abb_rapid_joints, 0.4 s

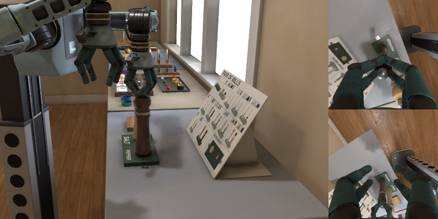R joints 117 95 -90 130 -74 112 51, 314 -361 342, 0 0 -100, -98 21 0, 48, tips 18 -32 131, 19 32 131, -19 32 131, -19 -32 131. L joints 92 -7 -87 82 -88 93 -104, 374 -131 246, -1 0 -100, -98 22 0, 0, tips 19 7 126, 19 -4 125, -19 -17 131, -19 15 131. Torso joints 753. Base. Camera 572 -1211 542, -10 95 -31, 99 11 1
T_ROB_R: MoveAbsJ [116.6,94.8,-89.6,130.0,-73.6,111.6,50.8], vmax, fine, tool0;
T_ROB_R: g_MoveTo 48.1;
T_ROB_R: Set_thumb [18.3,-31.8,131.0];
T_ROB_R: Set_index [18.6,32.5,131.4];
T_ROB_R: Set_middle [-18.6,32.3,131.4];
T_ROB_R: Set_ring [-18.6,-32.3,131.3];
T_ROB_L: MoveAbsJ [91.8,-7.0,-86.9,81.8,-88.5,92.9,-103.6], vmax, fine, tool0;
T_ROB_L: g_MoveTo 0.0;
T_ROB_L: Set_thumb [18.6,6.5,126.4];
T_ROB_L: Set_index [18.6,-3.6,124.7];
T_ROB_L: Set_middle [-18.6,-17.4,131.1];
T_ROB_L: Set_ring [-18.6,15.4,131.1];
Set_torso [752.8];
Set_base [0.0,0.0,0.0];

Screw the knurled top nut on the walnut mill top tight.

T_ROB_R: g_MoveTo 48.0;
T_ROB_R: Set_thumb [18.2,-31.8,131.1];
T_ROB_R: Set_index [18.6,32.4,131.4];
T_ROB_R: Set_middle [-18.6,32.2,131.5];
T_ROB_R: Set_ring [-18.6,-32.2,131.3];
T_ROB_L: MoveAbsJ [91.8,-6.8,-86.9,82.6,-88.4,93.1,-114.4], vmax, fine, tool0;
T_ROB_L: g_MoveTo 5.1;
T_ROB_L: Set_thumb [18.6,14.7,129.5];
T_ROB_L: Set_index [18.6,-12.8,128.9];
T_ROB_L: Set_middle [-18.6,-9.5,128.2];
T_ROB_L: Set_ring [-18.6,7.5,128.1];
Set_base [0.0,-0.1,0.0];
